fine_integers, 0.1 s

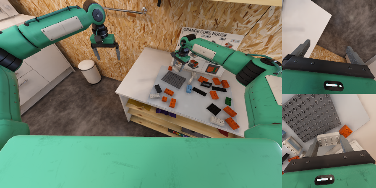R 739 -284 66, 1 0 -100, 81 58 1, 63. L 620 199 235, 0 0 -100, 0 100 0, 110. Base. Camera 128 1 573, 57 1 -82, 1 -100 0
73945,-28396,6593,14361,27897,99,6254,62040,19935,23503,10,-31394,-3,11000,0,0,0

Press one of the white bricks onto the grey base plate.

72634,-26625,6384,19032,25040,15,5307,62021,19929,23514,9,-31394,-1,11000,0,-3,1
